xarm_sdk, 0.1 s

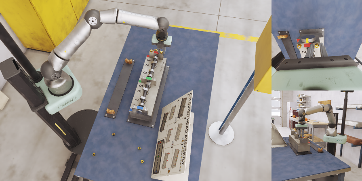R 656 -217 181, 0 0 -100, 67 -74 0, 21. Base. Camera 64 -971 1347, 23 46 -86, 83 -55 -7
arm.set_servo_cartesian([656.5, -217.0, 180.9, 179.8, 0.1, 42.1])
arm.set_gripper_position(164)
base.move(0.0, 0.0, 0.0)

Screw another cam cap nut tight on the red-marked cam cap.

arm.set_servo_cartesian([656.6, -216.5, 181.0, 179.8, 0.2, 70.0])
